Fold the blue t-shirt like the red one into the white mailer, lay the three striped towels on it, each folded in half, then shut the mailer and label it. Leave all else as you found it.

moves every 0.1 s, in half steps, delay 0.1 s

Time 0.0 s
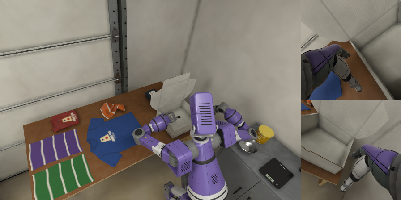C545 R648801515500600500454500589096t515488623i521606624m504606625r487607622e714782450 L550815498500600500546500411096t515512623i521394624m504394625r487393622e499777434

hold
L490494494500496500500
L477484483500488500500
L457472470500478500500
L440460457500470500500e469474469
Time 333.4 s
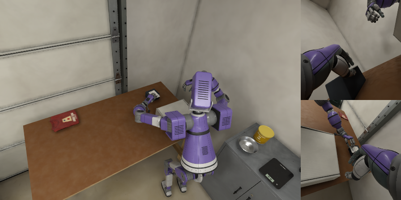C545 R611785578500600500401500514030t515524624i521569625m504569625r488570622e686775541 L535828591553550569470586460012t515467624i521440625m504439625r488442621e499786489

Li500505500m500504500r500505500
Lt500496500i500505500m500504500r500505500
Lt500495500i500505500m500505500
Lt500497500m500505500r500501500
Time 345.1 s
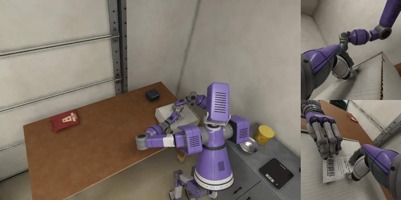C545 R587816536498600490401499514035t515522624i521572625m504572625r488572622e677792514 L585812512555559559459581457020t516472624i521437625m504437625r487436621e504776421

Rm500502502 L469486467t499500500
L469484467t499501500i500497500m500497500r500497500
L471484473
Rm500503501 L477486479i500498500
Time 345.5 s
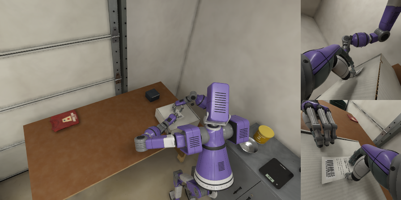C545 R587816536498600490401499514035t515522624i521572625m504571625r488572622e677791514 L579809505555559559459580457024t515473624i521434625m504434625r487433621e502769413

L488492490
hold
hold
hold
hold
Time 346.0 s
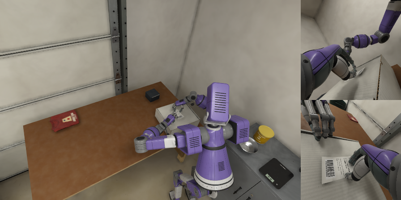C545 R587816536498600490401499514035t515522624i521572625m504572625r488572622e678791514 L577807503555559559459580457025t515473624i521433625m504433625r487432621e502767411

Rm500503501 L498500502
hold
Rm500504501
hold
Rm500504502
hold
L496498498t500501500i500499500m500499500r500499500
R502506498 L490494494
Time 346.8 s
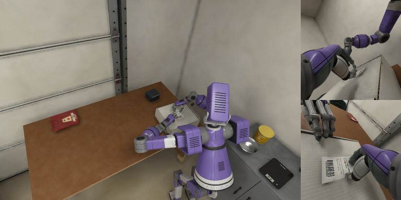C545 R587816536498600490401499514035t515522624i521572625m504572625r488572622e678791514 L576807503555559559459580457026t515473624i521433625m504433625r487432621e502767411

R502506494 L484488489t500503500i500498500m500498500r500498500
R504506490 L477484483
R507508484 L473480479t500503500i500498500m500497500r500497500
R507508482 L473478477i500498500
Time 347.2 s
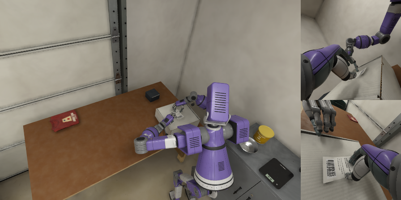C545 R588815535498600491401499514036t515522624i521572625m504574626r488572622e679792514 L572804500555559559459580457030t515476624i521431625m504431625r487430622e502762406

R507508480m501501501e512500500 L471478477t500503500i500497500m500497500r500497500
R507508480 L471480479
R509508482m501500500 L471478479t500503500i500497500m500497500r500498500
R509508482 L473478479
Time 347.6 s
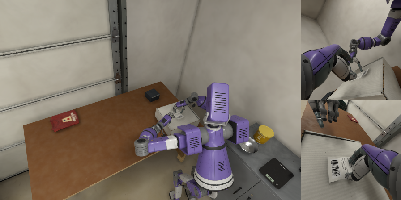C545 R589816532497600491401499514037t515522624i521572625m504575626r488572622e681792514 L566799495555559559459581457036t515479624i521428625m504428625r487427622e503756399

R509508480m500499500 L475482481t500502500i500498500r500498500
R509508480 L481486485
R507506486m500498501 L486490491
R504506492
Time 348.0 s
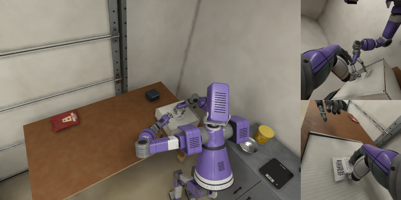C545 R591816529497600491401499514036t515522624i521572625m504574625r488572622e683793513 L562796492555559559459580457040t514480624i521426625m504426625r487425622e505752395

Rm500498501 L498500500
Rm500498500
hold
R502508498498500496500m500498500
R502506496
R504506490
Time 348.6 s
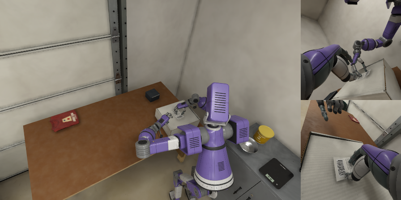C545 R591816528498600490401499514036t515522624i521572625m504573625r488572622e683793513 L561796492555559559459580457040t514480624i521426625m504426625r487425622e505752394

R509508486
R509506484
R509506482
R509506482
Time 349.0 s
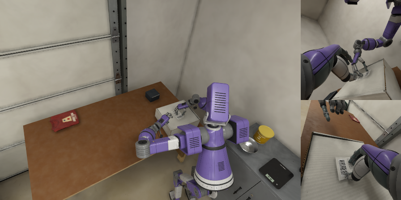C545 R592816526498600491401500514035t515522624i521572625m504571625r488572622e685794513 L561796492555559559459581457040t514480624i521426625m504426625r487425622e505752394

R509506482
R509506482
R509506482m500501501
R509506482
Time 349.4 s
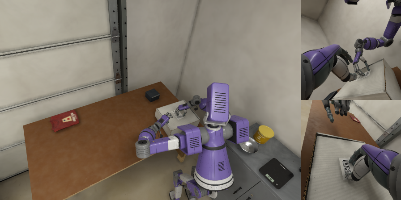C545 R594816523498600491401500514035t515522624i521572625m504571625r488572622e687794512 L561796492555559559459581457040t514480624i521426625m504426625r487425622e505752394

R507506482
R509506482m500502501
R509506482
R511506482
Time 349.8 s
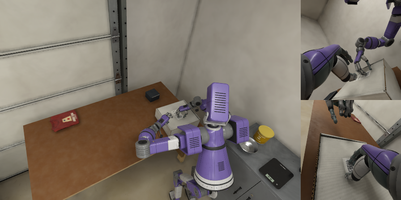C545 R595816519498600491401500514035t515522624i521572625m504572625r488572622e688795511 L561796492555559559459581457040t514480624i521426625m504426625r487425622e505752394

R511506482
R511508482m501501501
R509508484
R509506484
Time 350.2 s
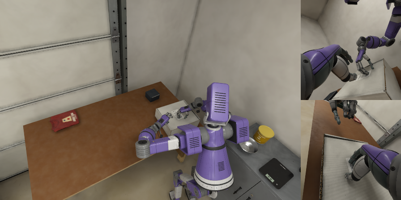C545 R597816516498600491401500514036t515522624i521572625m504573625r488572622e690795510 L561796492555559559459581457040t514480624i521426625m504426625r487425622e505752394

R511506482
R511506482
R509508484
R506506488
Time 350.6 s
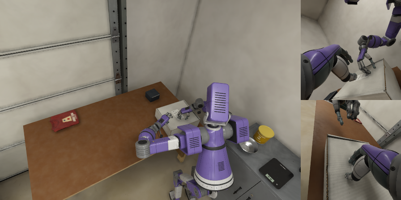C545 R599816513498600491401500514036t515522624i521572625m504573625r488572622e692796509 L561796492555559559459581457040t514480624i521426625m504426625r487425622e505752394

hold
Rm500500501
hold
hold
R502496498t500499500i500501500r500501500 L496496498t501502500i500499500m500498500r500499500
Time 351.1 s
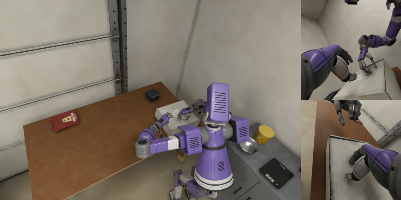C545 R599816512498600491401500514036t515522624i521572625m504573625r488572622e692796509 L561796492555559559459581457040t514480624i521426625m504426625r487425622e505752394

R502482498t500497500i500503500m500503500r500503500 L490492494t501503500i500497500m500497500r500497500
R506464502 L484490489t500504500i500496500m500496500r500496500
R512452504 L479488487i500497500
R518448509t500496500i500503500m500503500r500503500 L477486487t500504500i500496500m500496500r500496500e509490480
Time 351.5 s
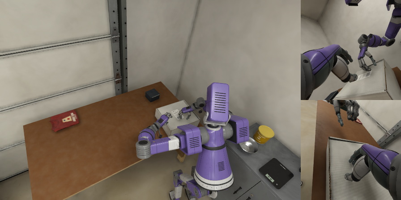C545 R600810513499599490401500514041t515519624i521575625m504576626r488575622e692793511 L558794490555559559459580457047t515484624i521422625m504422625r487422622e506749392

R524448511t500497500m500502500 L479484485i500498500r500498500
R525450513t500495500i500505500m500504500r500505500 L479486485t500505500i500496500m500495500r500496500
R526452511t500498500i500502500m500502500r500502500 L479488485t500502500i500498500m500498500r500498500
R527454515t501494500i500506500m500505500r500506500 L479486485t500505500i500495500m500495500r500495500
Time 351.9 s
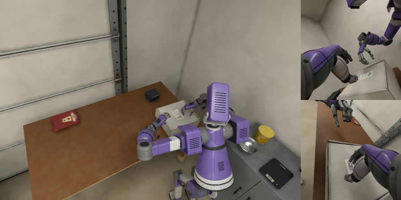C545 R605799515499599490401500514049t514515624i521579625m504579626r488579622e695787513 L554791487555559559459581457055t515488624i521418625m504418625r487418622e508746388

R531458517t501498500i500502500m500502500r500502500 L479488485t500502500i500498500m500498500r500498500
R537462520t500493500i500507500m500507500r500507500 L481488485t500506500i500494500m500495500r500494500
R541468522t500498500i500501500m500502500r500502500 L481488485t500502500i500498500m500499500r500498500
R543470524t500493500i500506500m500507500r500507500 L481488485t500506500i500494500m500494500r500494500
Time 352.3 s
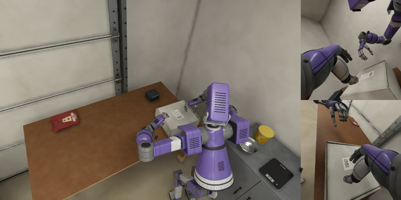C545 R613791519499599490401500514060t515510624i521584625m504584626r488585622e699783513 L550788484555559559459580457064t515492624i521414625m504414625r487413622e510743385

R543470524t500498500i500501500m500501500r500501500 L481488487t500502500i500499500m500498500r500499500
R543470526t500493500i500507500m500507500r500507500 L479488487t500507500i500494500m500493500r500494500
R541472524t500498500i500502500m500502500r500502500 L481488487t500502500i500499500m500499500r501499500
R533476519t500493500i500507500m500507500r500507500 L484490489t500505500i500495500m500495500r501495500
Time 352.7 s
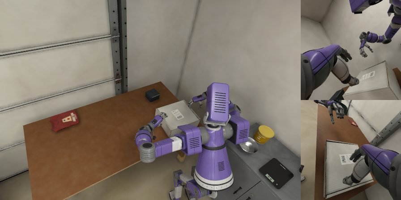C545 R622785524499599490401500514070t515504624i521589625m504590626r488590622e705779512 L545786481555559559459580457074t515498624i521409625m504409625r487409622e512740382

R523482513i500505500 L488494494
R514492507
L498500498
R500500500
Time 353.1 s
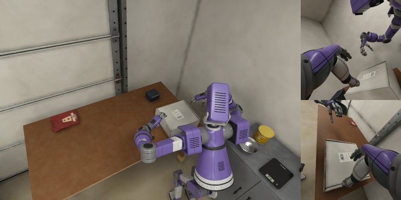C545 R625783526499599490401501514079t515500624i521594625m504594626r488594622e707777512 L544785480555559559459581457079t515500624i521406625m504406625r488406622e512740382

L500500500
hold
hold
R498500502
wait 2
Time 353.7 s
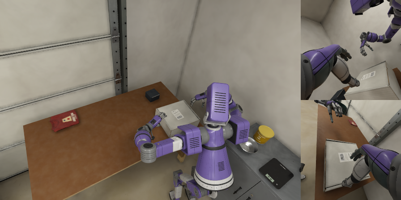C545 R625783526499599490401501514079t515499624i521594625m504594626r488594622e707777512 L544785480555559559459580457079t515500624i521406625m504406625r488406622e512740382

hold
hold
hold
hold
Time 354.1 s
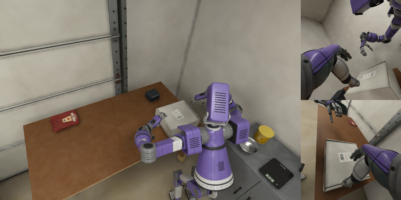C545 R625783526499599490401501514079t515499624i521594625m504594626r488594622e707777512 L544785480555559559459580457079t515500624i521406625m504406625r488406622e512740382

hold
hold
hold
hold
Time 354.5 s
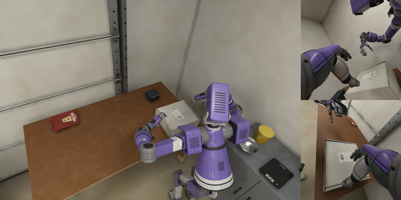C545 R625783526499599490401501514079t515499624i521594625m504594626r488594622e707777512 L544785480555559559459581457079t515500624i521406625m504406625r488406622e512740382

done
